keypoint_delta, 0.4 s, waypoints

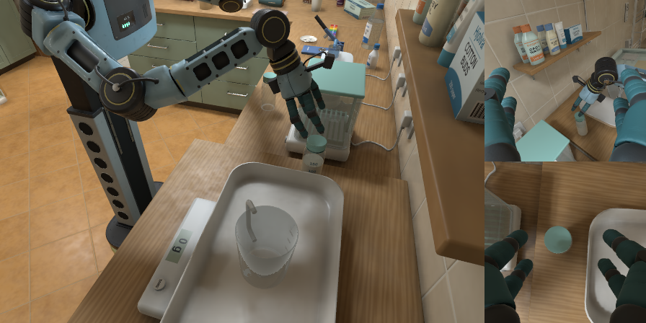R 160 395 579, 49 86 -11, -21 0 -98, 78, tips 19 -47 131, 19 47 131, -19 47 131, -19 -47 131. L 57 97 840, 43 7 -90, -89 22 -40, 112, tips 19 66 131, 19 -66 131, -19 -66 131, -19 66 131. Camera 604, 0 68 74, 100 0 0

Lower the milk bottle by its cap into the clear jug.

R511502508498499501504500509t500500500i500500500m500500500r500500500 L500500500499500500499500500
